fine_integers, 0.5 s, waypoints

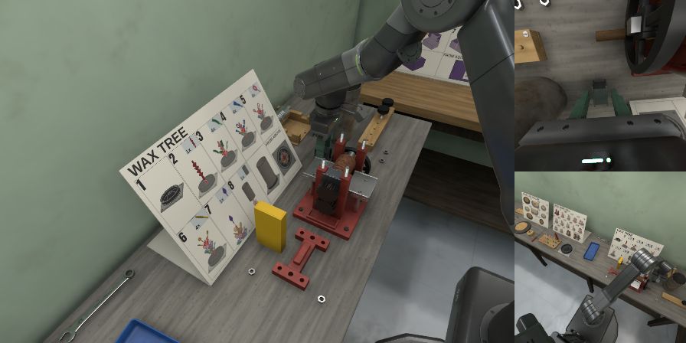R 566 -319 38, 0 0 -100, 0 100 0, 40. Camera 327 355 626, 42 -59 -69, -84 -54 -5
56635,-31901,3755,33,-31408,-45,4008

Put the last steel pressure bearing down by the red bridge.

54726,-28138,16268,31,-31412,-32,4008
